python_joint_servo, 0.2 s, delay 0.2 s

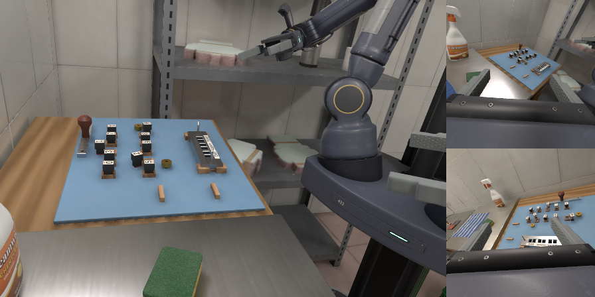R joints 54 -30 -46 131 56 80 72, 187 -418 285, 97 1 -26, -7 -95 -31, 110. L joints 15 14 2 117 68 69 56, 419 96 262, 22 -96 -18, -96 -25 15, 110. Torso joints 514. Base. Camera 836 217 416, -61 -67 -42, -77 62 12
right.servo_j([0.936, -0.519, -0.796, 2.292, 0.982, 1.389, 1.253])
right.gripper.move(0.110)
left.servo_j([0.257, 0.248, 0.028, 2.051, 1.180, 1.207, 0.984])
left.gripper.move(0.110)
torso.move(0.514)
base.move(0.000, 0.000, 0.000)

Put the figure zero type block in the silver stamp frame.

right.servo_j([0.938, -0.522, -0.801, 2.292, 0.978, 1.394, 1.253])
left.servo_j([0.259, 0.243, 0.027, 2.055, 1.179, 1.210, 0.982])
base.move(0.029, -0.021, 0.024)
